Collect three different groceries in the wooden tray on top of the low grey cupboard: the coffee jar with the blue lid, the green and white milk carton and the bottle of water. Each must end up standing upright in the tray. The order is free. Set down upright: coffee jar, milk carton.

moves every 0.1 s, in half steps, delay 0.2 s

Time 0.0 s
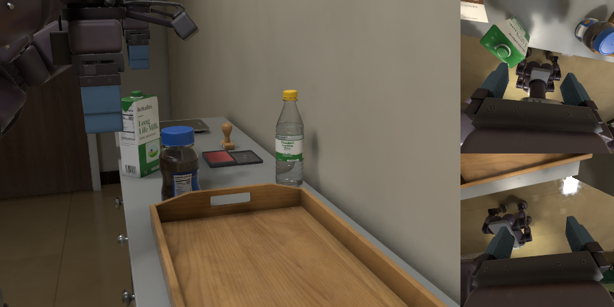C516 R464529388500600500525500403094e405508331 L448527525500600500526500403094e417498603

hold
R502500513501496499500
R503500532503492497500e533518503
R505500559504486496500e560530509
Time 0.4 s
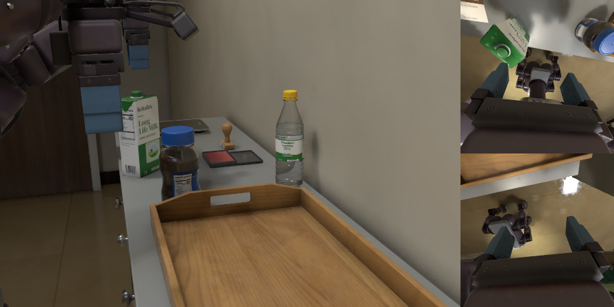C516 R464529389500600501526501403094e406508331 L448526525501600500526500403094e416498603

R508500580505480494500e576526518
R510502593507476493500
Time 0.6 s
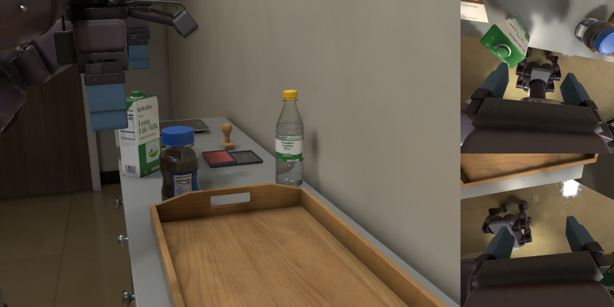C516 R465529397502600503532502405094e412511331 L448527525500600500526500403094e416498603

R509500600508472491500
R509500603508472491500
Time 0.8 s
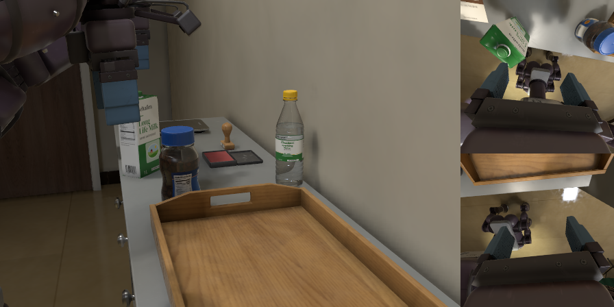C516 R466529408505600505542503409094e421513334 L449527525500600500526500403094e417498603

R510500604508474491500
R510500604507474493500
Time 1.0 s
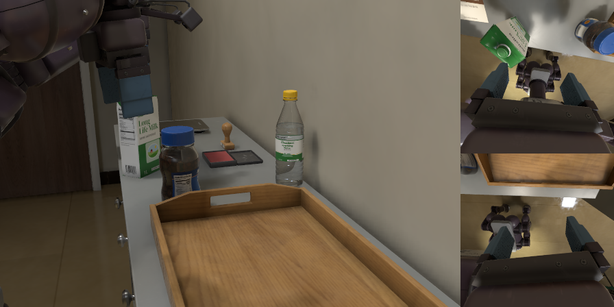C516 R467528416507599508549503413094e430512339 L448526525501600500526500403094e416498603

R509500603508472491500
R509502603508472491500
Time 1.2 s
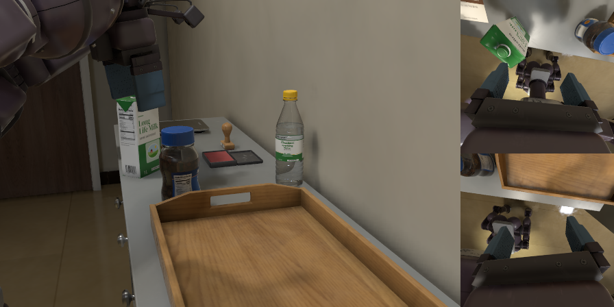C516 R468529428509599511557504418094e439512345 L449527525500600500526500403094e417498603

R509504603508474491500
R512508603508474491500
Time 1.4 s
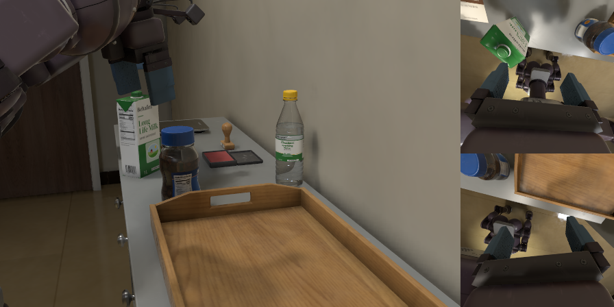C516 R470529442512598516568504426094e447512352 L448526525501600501526500403094e416498603

R510512601508472491500e560506571
R509520600508472491500e556510573
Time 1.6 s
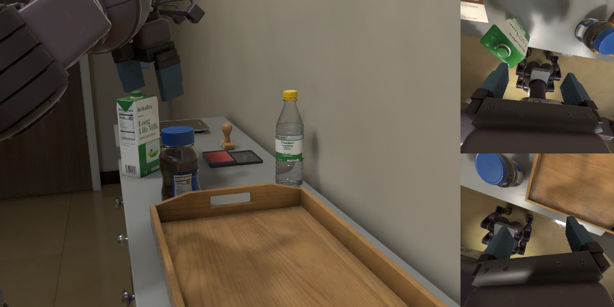C516 R471529450513597518573503432094e454511360 L448527526500600500526500403094e417498603

R507530599508474491500e549510571
R507540590508474491500e534500558
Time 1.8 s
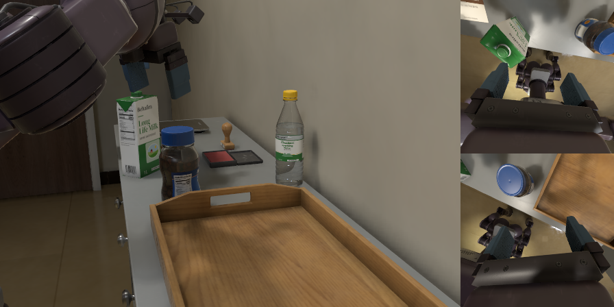C516 R472531461514597522580503440094e460512369 L448527525501600500526500403094e416498603

R506550576508474491500e525504544
R505550554508482494500e518514530
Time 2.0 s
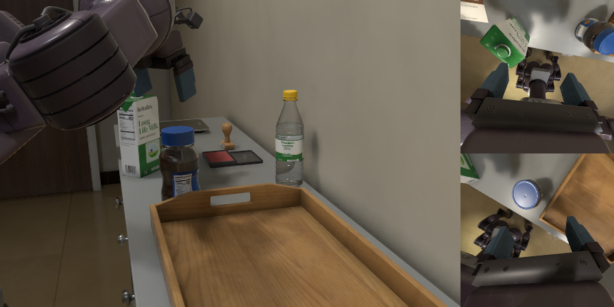C516 R473536472514595526585501448094e464512376 L449527526500600500526500403094e417498603

R503548530506490497500e512518516
R503532511e504510504
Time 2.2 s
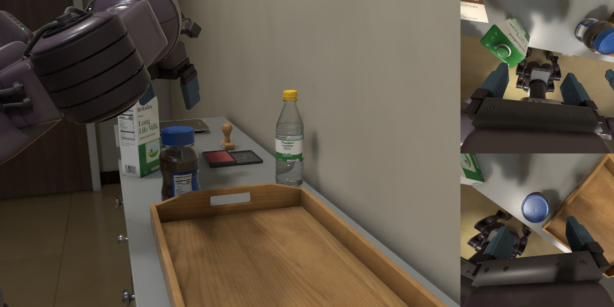C516 R473541478515594530589500455094e467514380 L448526525501600500526500403094e416498603

R501512501e501506501
R499500499500500500500
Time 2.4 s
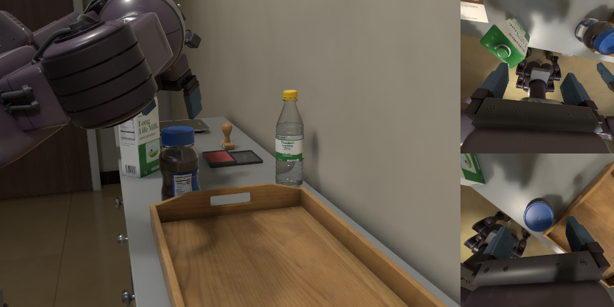C516 R473545480515594531590500456094e467515380 L449527526500600500526500403094e417498603

hold
hold
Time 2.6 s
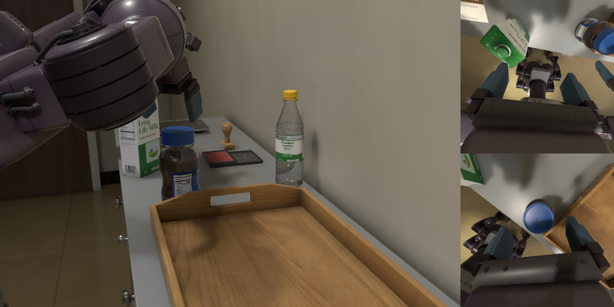C516 R473545480515594531590500456094e467515380 L448526525501600500526500403094e416498603

hold
R509510517
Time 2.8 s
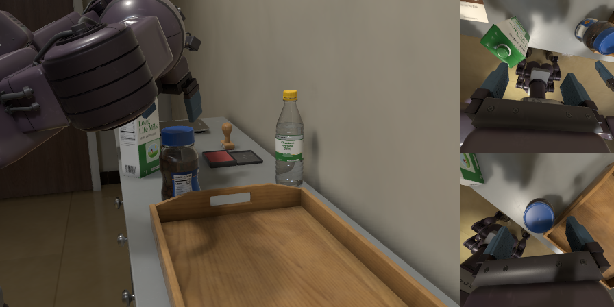C516 R473545480515594531590500456094e467515380 L449527526500600500526500403094e417498603

R518522530e511498526
R517542526e508498521
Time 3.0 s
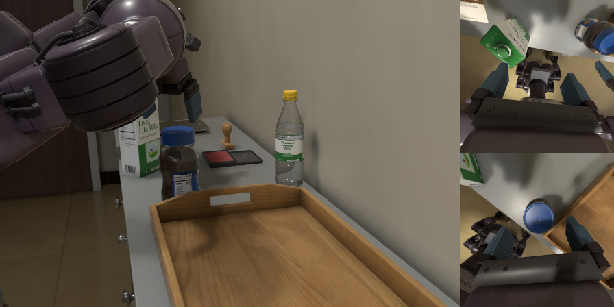C516 R474546481515594531590500456094e468515381 L448526525501600500526500403094e416498603

R508554512
R500552503
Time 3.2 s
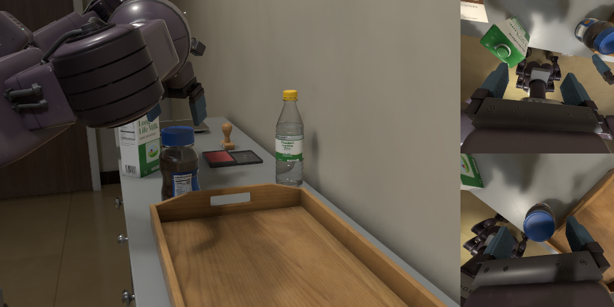C516 R476552484515594530590500456094e469515384 L449527526500600500526500403094e417498603

R500542500
R500522500
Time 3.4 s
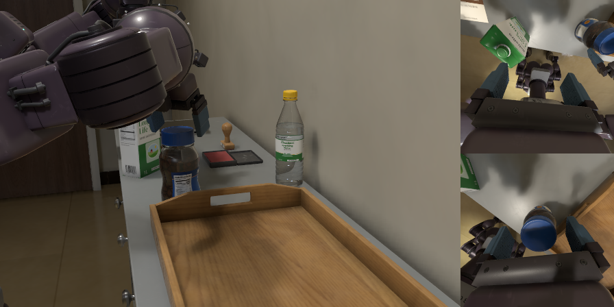C516 R476556485515594530590500456094e469517384 L448526525501600500526500403094e417498603

R499508499
hold
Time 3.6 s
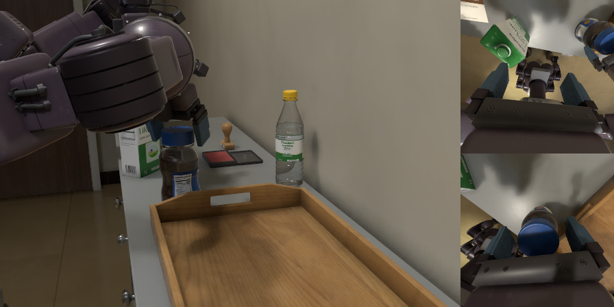C516 R476559485515594531590500456094e470517384 L449527526500600500526500403094e417498603

R500500500500498500460
R501500501500498500460
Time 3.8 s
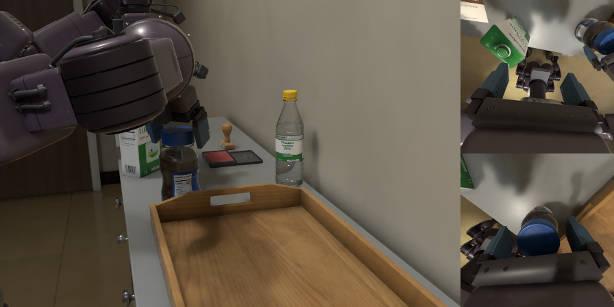C516 R476559485515594531590500456094e470517384 L448526525501600500526500403094e416498603

R500500500500500500460
hold
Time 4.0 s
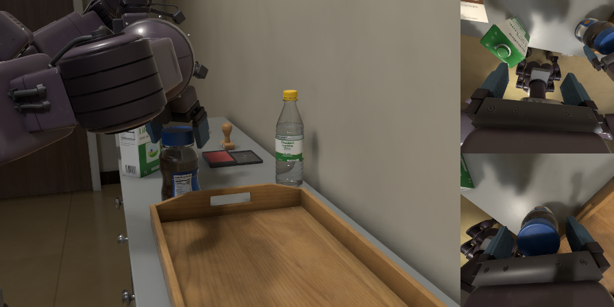C516 R476559485515594531590500457094e470517384 L449527525500600500526500403094e417498603

hold
R501500501500500500460
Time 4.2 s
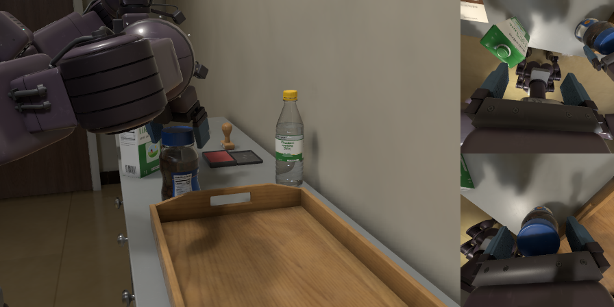C516 R476559485515594531590500457084e470517384 L448527525500600500526500403094e417498603

R501500501500500500460
R500500500500500500490
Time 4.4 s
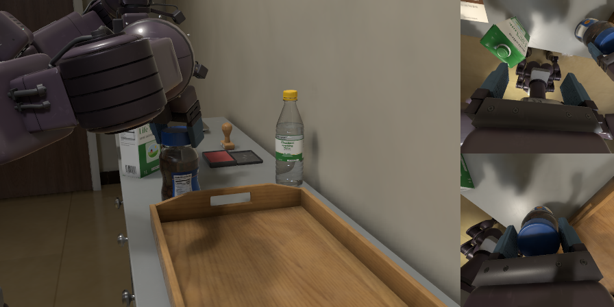C516 R476559485515594531590500457065e470517384 L448527525500600500526500403094e417498603

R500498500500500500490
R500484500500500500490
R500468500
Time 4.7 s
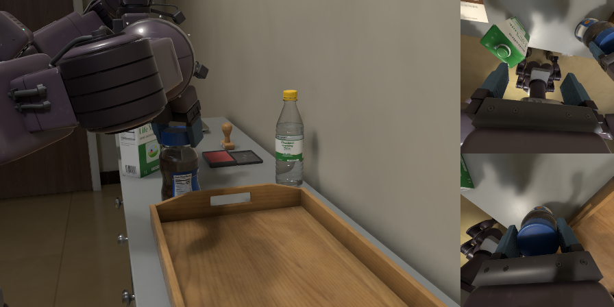C516 R476559485514594531590500457065e470517384 L448527525500600500526500403094e417498603

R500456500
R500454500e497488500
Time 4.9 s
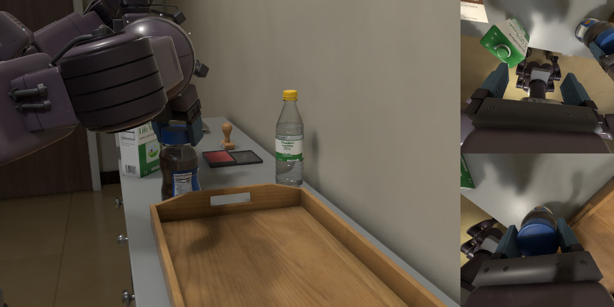C516 R476556485514594531590500457065e469516384 L449527526500600500526500403094e417498603

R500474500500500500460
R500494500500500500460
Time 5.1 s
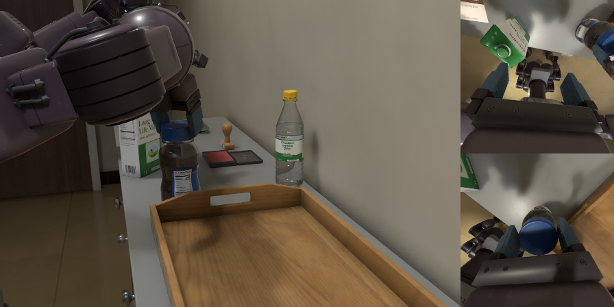C516 R476550485515594531590500457067e469514384 L448526525501600500526500403094e416498603

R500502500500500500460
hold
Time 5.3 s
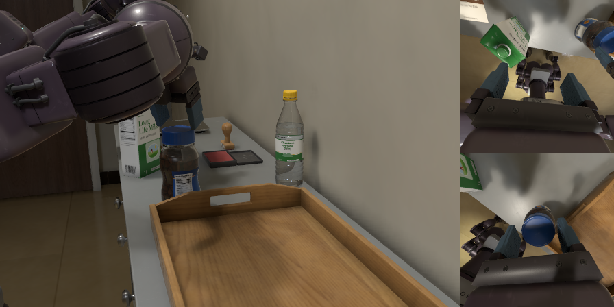C516 R476550485515594531590500457067e469514384 L449527525500600500526500403094e416498603

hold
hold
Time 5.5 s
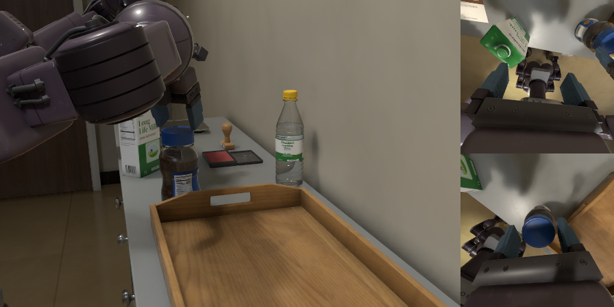C516 R476550485515594531590500457067e469514384 L448527525500600500526500403094e417498603

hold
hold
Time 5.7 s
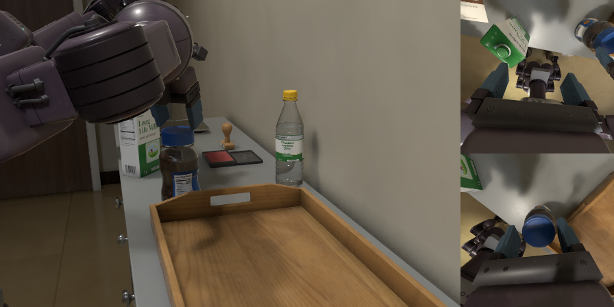C516 R476550485515594531590500457067e469514384 L448527525500600500526500403094e416498603

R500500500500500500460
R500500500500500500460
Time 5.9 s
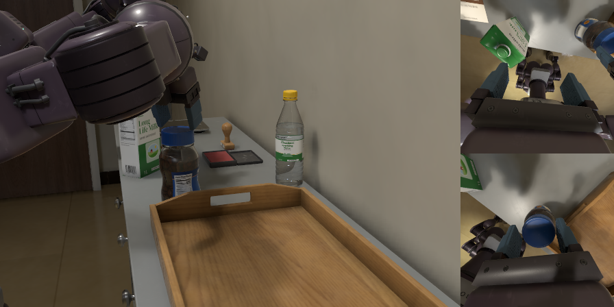C516 R476550485515594531590500457041e469514384 L448527525500600500526500403094e417498603

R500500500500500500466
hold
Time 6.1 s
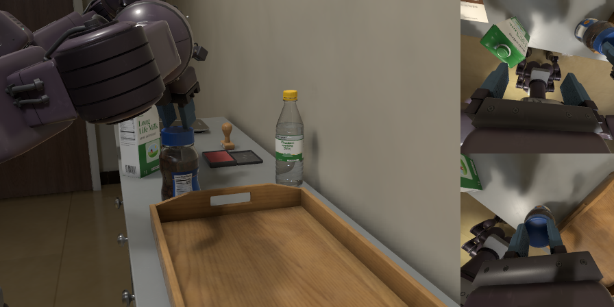C516 R476550485515594531590500457019e469514384 L448527525500600500526500403094e416498603

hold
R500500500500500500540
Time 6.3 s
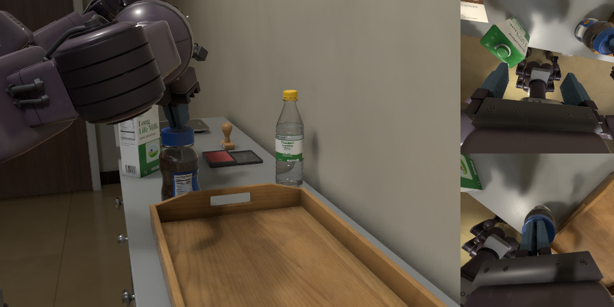C516 R476550485515594531590500457000e469514384 L448527525500600500526500403094e416498603

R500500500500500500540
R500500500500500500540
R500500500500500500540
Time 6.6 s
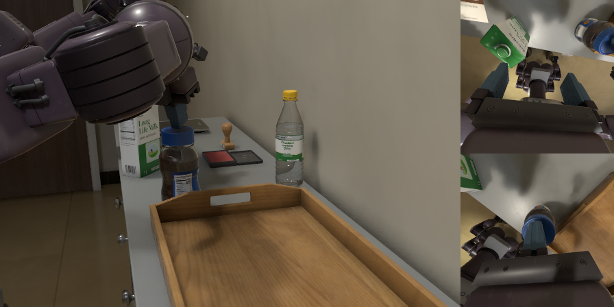C516 R476550485515594531590500457000e469514384 L448527525500600500526500403094e416498603

R500500500500500500540
R500500500500500500540
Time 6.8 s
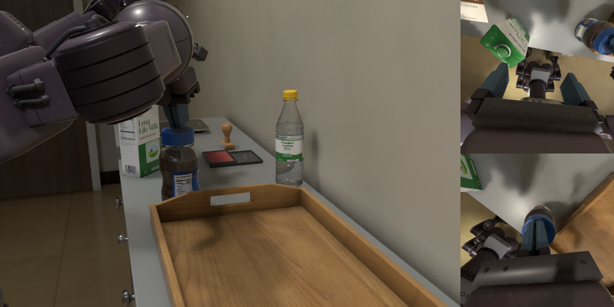C516 R476550485515594531590500457018e469514384 L448527525500600500526500403094e416498603

R500500500500500500540
R500500500500500500540
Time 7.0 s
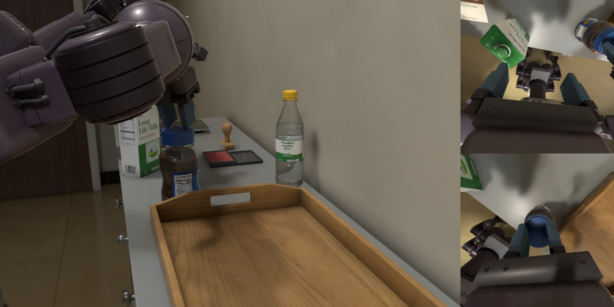C516 R476550485515594531590500457054e469514384 L448527525500600500526500403094e416498603

hold
hold
